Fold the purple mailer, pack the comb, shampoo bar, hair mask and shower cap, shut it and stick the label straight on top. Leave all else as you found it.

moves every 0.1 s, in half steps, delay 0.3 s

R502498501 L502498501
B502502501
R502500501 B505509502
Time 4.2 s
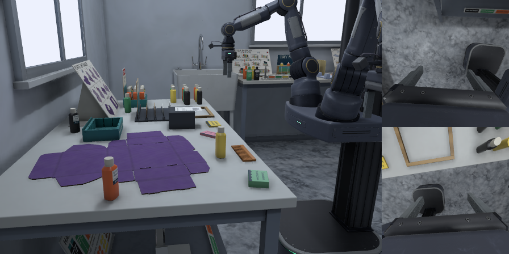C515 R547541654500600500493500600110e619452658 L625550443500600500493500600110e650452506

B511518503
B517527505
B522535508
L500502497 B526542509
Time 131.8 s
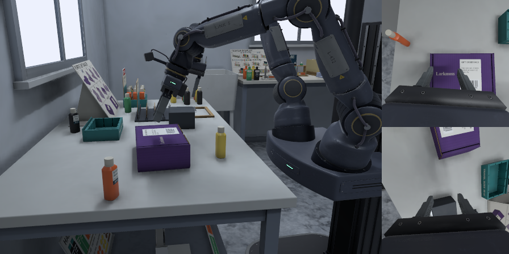C515 R492546540475597495403475499060e573469579 L474551464459591492489503599060e568476440

L564478394495512495500
L560480405496510497500
L546484427496508497500
L531488451
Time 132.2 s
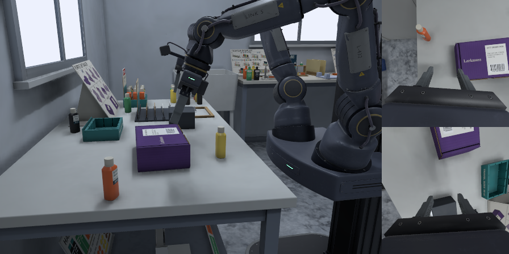C515 R492546540475597495403475499060e573469579 L490546438462592493500508600060e584471427

L517494477498502498500
hold
L502500500
hold
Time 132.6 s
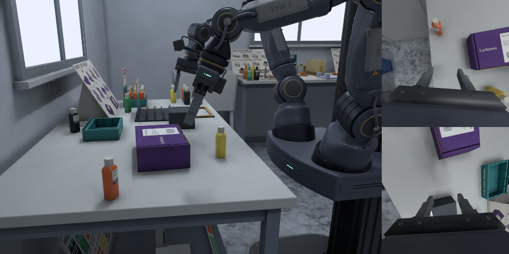C515 R492546540475597495403475499060e573469579 L499543424463593493505509599060e595469422

hold
hold
hold
hold
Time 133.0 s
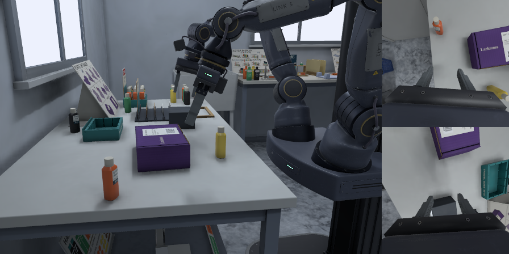C515 R492546540475597495403475499060e573469579 L499543424463593493505510599060e596469422

hold
hold
hold
hold
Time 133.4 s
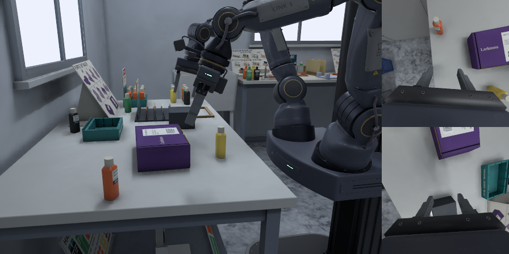C515 R492546540475597495403475499060e573469579 L499543424463593493505510599060e596469422

done
